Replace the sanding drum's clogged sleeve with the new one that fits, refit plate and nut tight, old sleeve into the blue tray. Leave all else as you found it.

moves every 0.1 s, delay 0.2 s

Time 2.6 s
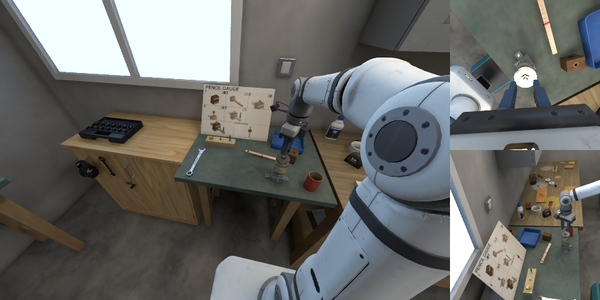C541 R559598362500600500565500576030e546517273

R500509499
hold
hold
R500499500500500500470
hold
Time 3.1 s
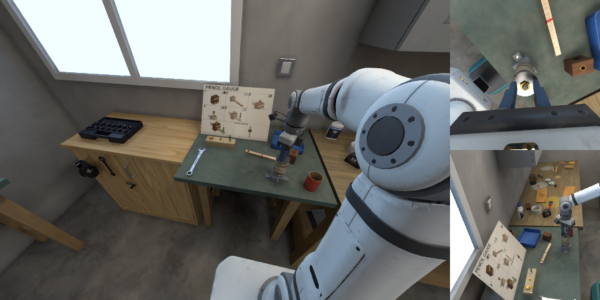C541 R559606363500600500565500576030e546518275

hold
hold
R500500500
hold
hold
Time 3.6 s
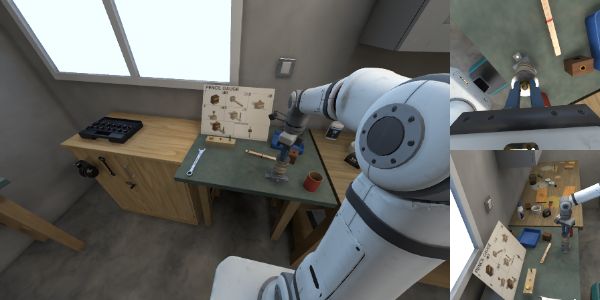C541 R559605363500600500565500576016e546518275

hold
R500500500500478500500
R500500500500457500500
R500500500500448500500
R500500500500448501500
R500500500499448501500
R500500500499448500500
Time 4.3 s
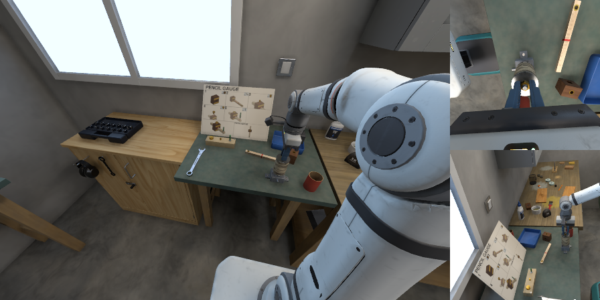C541 R559605363500600500511500599016e546518275

R500500500500447500500
R500500500500447500500
R500500500500448500500
R500500500500448500500
R500500500500448500500
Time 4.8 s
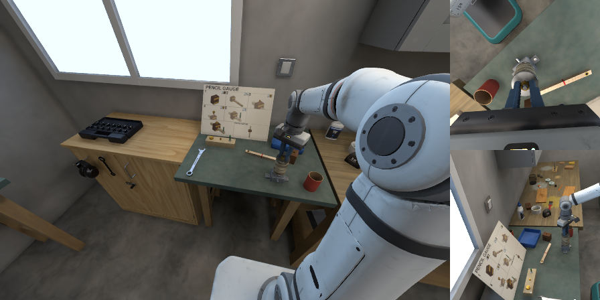C541 R559605363500600500423500564016e546518275

R500500500500448501500
R500500500499448501500
R500500500499448500500
R500500500500447500500
R500500500500447500500
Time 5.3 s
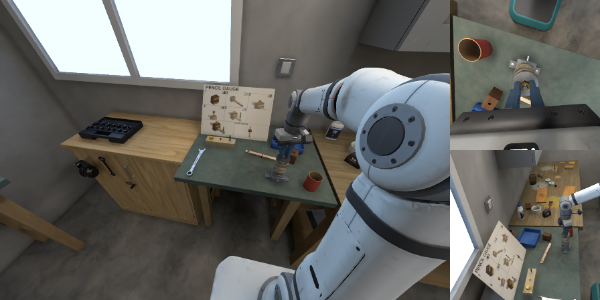C541 R559605362500600500407500464016e546518275

R500500500500448500500
R500500500500448501500
R500500500500448501500
R500500500500448500500
R500500500500448500500
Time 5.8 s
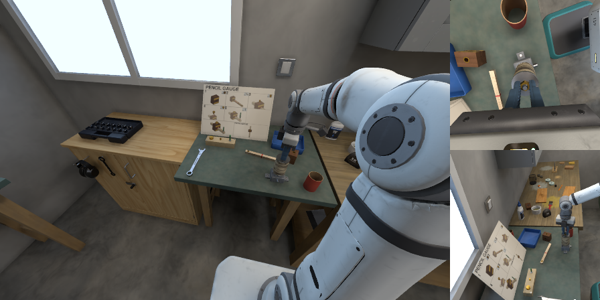C541 R559605363500600500478500402016e546518275

R500500500500448500500
R500500500500447501500
R500500500500447501500
R500500500500448500500
R500500500500452500510
